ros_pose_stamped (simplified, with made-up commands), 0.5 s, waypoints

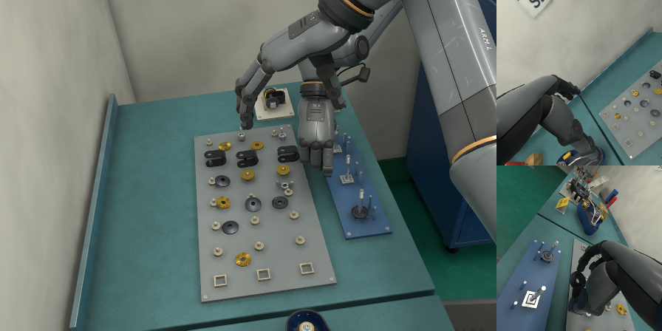R 436 -103 75, 0 7 -100, 17 98 7, 16, tips 17 23 108, 26 67 109, 6 45 66, -13 42 58. L 497 92 368, 0 0 -100, -100 0 0, 96, tips 17 13 122, 29 -106 123, 6 -107 125, -18 -107 121. Camera 516 642 753, 7 -75 -66, -100 -1 -8
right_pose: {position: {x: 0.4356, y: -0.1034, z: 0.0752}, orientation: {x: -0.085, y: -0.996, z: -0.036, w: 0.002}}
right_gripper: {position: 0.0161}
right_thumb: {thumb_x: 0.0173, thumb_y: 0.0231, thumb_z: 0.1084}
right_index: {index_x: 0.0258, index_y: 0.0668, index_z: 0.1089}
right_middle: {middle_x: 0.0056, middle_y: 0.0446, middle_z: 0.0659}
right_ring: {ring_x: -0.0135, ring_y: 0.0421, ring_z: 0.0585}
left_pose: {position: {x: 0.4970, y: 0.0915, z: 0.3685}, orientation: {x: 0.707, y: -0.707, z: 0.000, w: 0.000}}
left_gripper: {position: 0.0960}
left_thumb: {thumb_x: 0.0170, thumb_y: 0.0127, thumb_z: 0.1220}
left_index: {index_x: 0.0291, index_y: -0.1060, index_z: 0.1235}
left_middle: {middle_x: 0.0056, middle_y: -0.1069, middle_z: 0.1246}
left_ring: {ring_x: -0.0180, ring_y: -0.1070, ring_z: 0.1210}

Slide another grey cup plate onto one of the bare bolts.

right_pose: {position: {x: 0.4209, y: -0.1286, z: 0.0852}, orientation: {x: -0.015, y: -1.000, z: -0.012, w: -0.005}}
right_gripper: {position: 0.0124}
right_thumb: {thumb_x: 0.0177, thumb_y: 0.0261, thumb_z: 0.1071}
right_index: {index_x: 0.0258, index_y: 0.0634, index_z: 0.1077}
right_middle: {middle_x: 0.0056, middle_y: 0.0447, middle_z: 0.0662}
right_ring: {ring_x: -0.0133, ring_y: 0.0423, ring_z: 0.0586}
left_pose: {position: {x: 0.4973, y: 0.0919, z: 0.3680}, orientation: {x: 0.707, y: -0.707, z: -0.001, w: 0.001}}
